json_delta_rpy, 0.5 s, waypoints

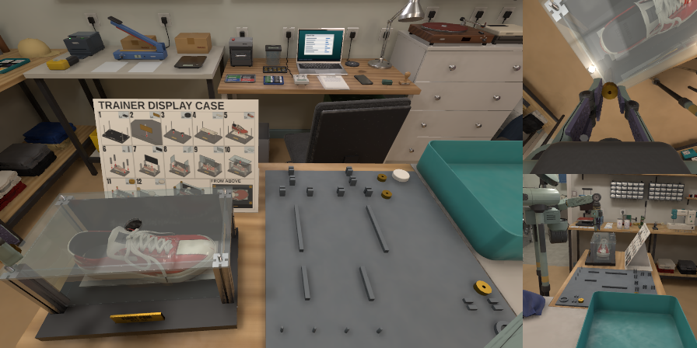R 589 202 211, 0 -1 -100, -83 -56 0, 24. Base. Head -29 41. Camera 230 -40 535, 66 -36 -66, -48 -88 0

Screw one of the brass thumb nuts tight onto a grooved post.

{"arm": {"position": {"x": -6.9, "y": 11.5, "z": -8.5}, "rotation": {"roll": -0.1, "pitch": 0.0, "yaw": -0.2}, "grip": 0.12}, "base": {"forward": -0.2, "left": 0.1, "turn_left": 0.0}}
